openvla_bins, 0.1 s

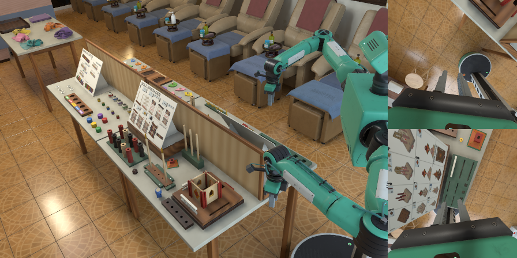R 417 -148 1862, 7 82 57, 47 -53 71, 26. L 295 267 1278, 7 82 57, 45 -53 71, 26. Base. Camera 2166, -7 -82 -57

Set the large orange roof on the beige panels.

128 128 128 128 128 128 61 128 128 128 128 128 128 61 111 109 132
